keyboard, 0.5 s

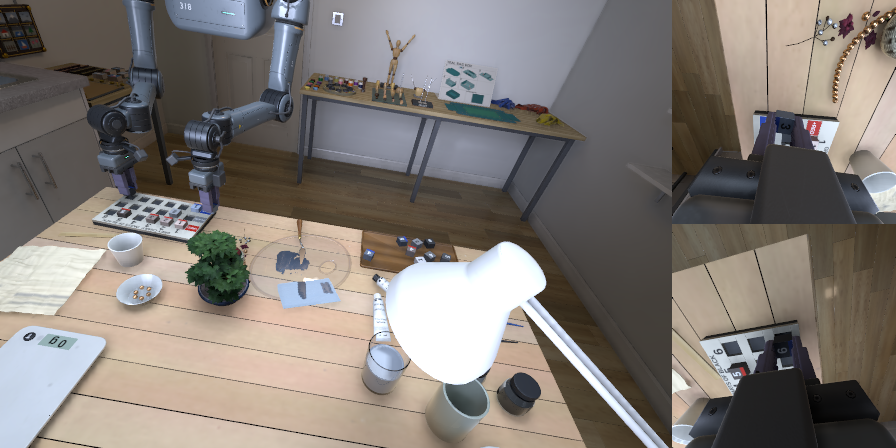R -568 565 834, 0 100 0, 15 0 99, 24. L -295 545 764, 0 100 0, -24 0 -97, 24. Base. Camera 616, 8 59 80, 99 -13 0

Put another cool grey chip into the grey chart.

R> d1 f5 x24 L> x24
